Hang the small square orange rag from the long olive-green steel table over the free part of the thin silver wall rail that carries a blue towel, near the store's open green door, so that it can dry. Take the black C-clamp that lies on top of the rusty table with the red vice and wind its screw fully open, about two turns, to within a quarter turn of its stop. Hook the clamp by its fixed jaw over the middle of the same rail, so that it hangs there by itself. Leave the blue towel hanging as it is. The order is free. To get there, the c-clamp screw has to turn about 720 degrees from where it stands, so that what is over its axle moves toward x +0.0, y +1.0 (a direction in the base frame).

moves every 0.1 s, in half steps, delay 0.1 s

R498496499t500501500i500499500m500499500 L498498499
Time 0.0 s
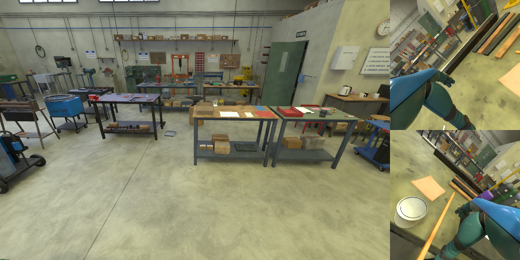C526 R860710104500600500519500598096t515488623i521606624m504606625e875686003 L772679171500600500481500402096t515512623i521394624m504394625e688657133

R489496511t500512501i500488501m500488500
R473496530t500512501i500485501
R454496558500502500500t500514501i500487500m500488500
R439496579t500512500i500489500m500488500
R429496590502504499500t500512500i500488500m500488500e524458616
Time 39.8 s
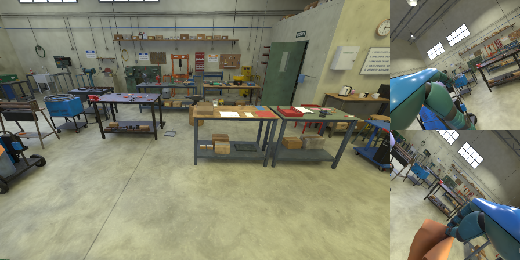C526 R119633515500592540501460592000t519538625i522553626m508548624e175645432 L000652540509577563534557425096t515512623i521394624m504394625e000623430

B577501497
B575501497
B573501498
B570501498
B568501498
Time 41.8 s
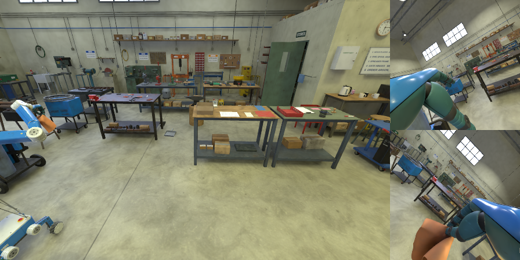C526 R132633617501592540504460592000t519538625i522553626m508548624e186645531 L000652645511577563532557424096t515512623i521394624m504394625e000623536

B507500500
hold
B503500500
B506501499
B511502498
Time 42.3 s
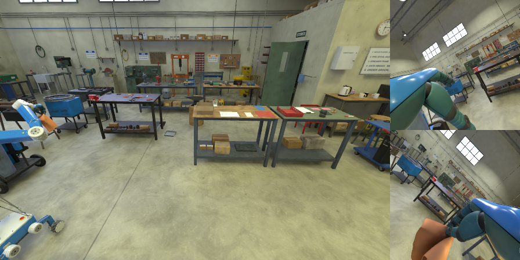C526 R133633619501591541504459591000t519538625i522553626m508548624e186645536 L000652648511577563532557425096t515512623i521394624m504394625e000623541

B515502497
B519502497
B523503497
B527504496
B531505495
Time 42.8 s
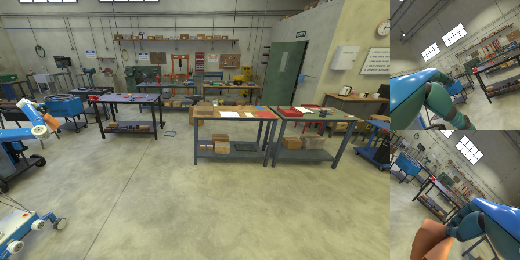C526 R134633630502591540505460591000t519538625i522553626m508548624e187645545 L000652660512577563531557424096t515512623i521394624m504394625e000623553

B535505495
B539506494
B543506493
B547507493
B550507493
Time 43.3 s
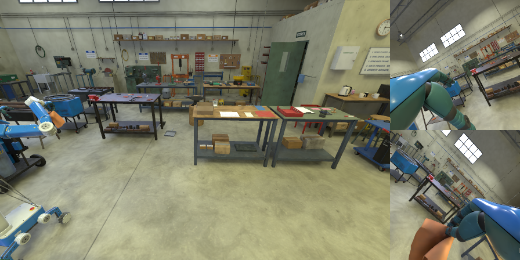C526 R137633649503591540507460591000t519538625i522553626m508548624e188645562 L000652682513577562529557423096t515512623i521394624m504394625e000623576

B553507492
B556508491
B559508491
B562509491
B564509490
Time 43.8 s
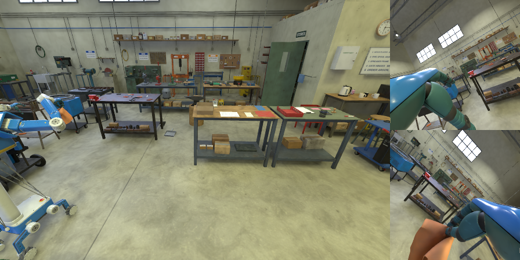C526 R141633675504591540509460591000t519538625i522553626m508548624e190645588 L000652713515577562527557423096t515512623i521394624m504394625e000623610

B567510490
B569509490
B571510489
B573510488
B575510489
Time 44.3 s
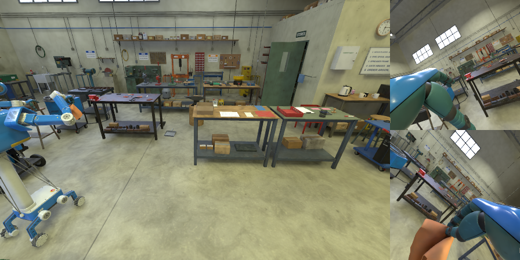C526 R148633708506591540513460591000t519538625i522553626m508548624e193645618 L004652751517577561524557422096t515512623i521394624m504394625e000623650

B576510489
B578511488
B579511488
B580511488
B579511488
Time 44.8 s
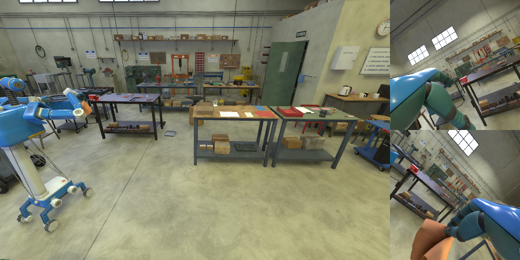C526 R157633745507592540517460590000t519538625i522553626m508548624e198645653 L015652794520577560521557420096t515512623i521394624m504394625e000623695

B581511487
B579511488
B579511488
B580511488
B579511488
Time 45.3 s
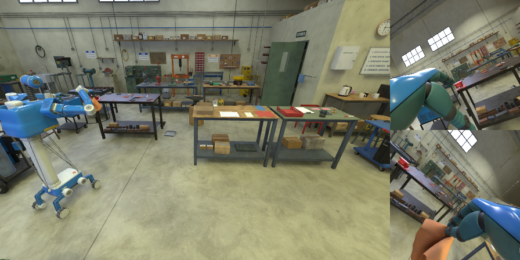C526 R168633781509591539521460589000t519538625i522553626m508548624e205645688 L028652837522577560517557420096t515512623i521394624m504394625e000623741

B579511488
B576510488
B576510489
B574510489
B573510489
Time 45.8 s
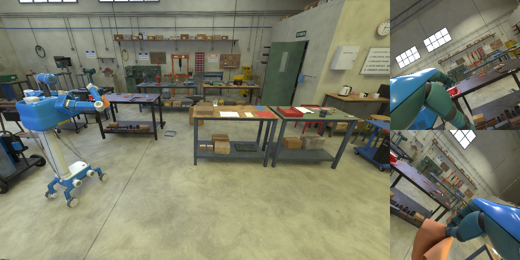C526 R180633816511591539524460588000t519538625i522553626m508548624e214645721 L043652877525577559514557419096t515512623i521394624m504394625e000623785

B570510489
B568510490
B567509490
B564509490
B560508490
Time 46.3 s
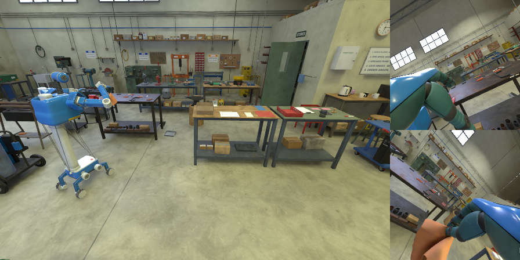C526 R192633847512592538528460587000t519538625i522553626m508548624e222645750 L057652913527577558511557419096t515512623i521394624m504394625e000623824

B557508491
B555508492
B553508492
B548507493
B544506493
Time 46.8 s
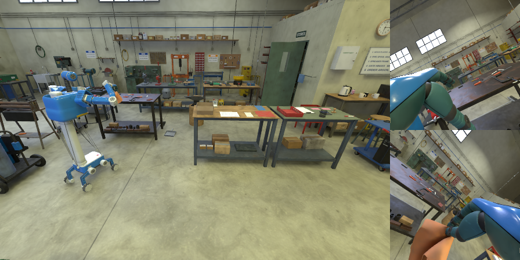C526 R203633870513592538530460586000t519538625i522553626m508548624e229645773 L069652941529577557508557418096t515512623i521394624m504394625e000623854

B542506494
B538505494
B534505495
B530504495
B526504496
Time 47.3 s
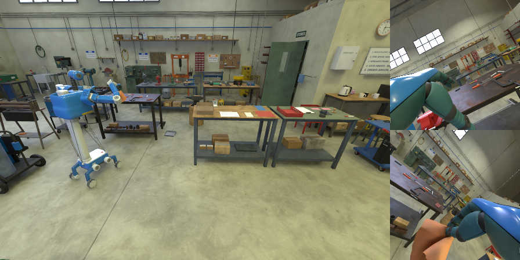C526 R210633886514592538532460586000t519538625i522553626m508548624e235645789 L078652959530577556507557418096t515512623i521394624m504394625e000623875

B522503497
B517503498
B513502498
B509501498
B505500499
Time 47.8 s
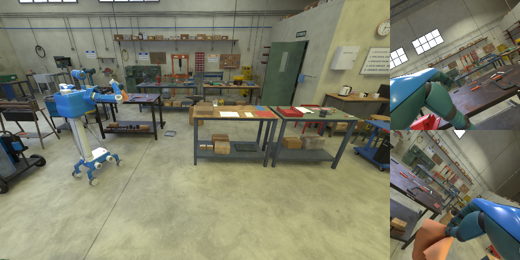C526 R213633893514592538533460586000t519538625i522553626m508548624e237645796 L082652968530577556506557418096t515512623i521394624m504394625e000623884

hold
hold
hold
hold
hold
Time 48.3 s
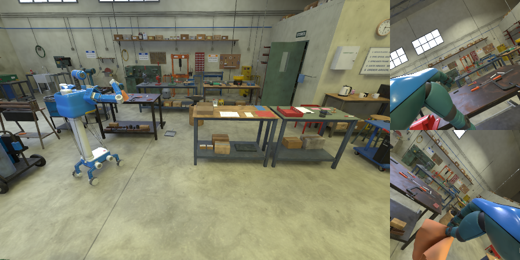C526 R214633893514591538533460585000t519538625i522553626m508548624e238645796 L083652968530577556506557418096t515512623i521394624m504394625e000623884

hold
hold
hold
hold
hold
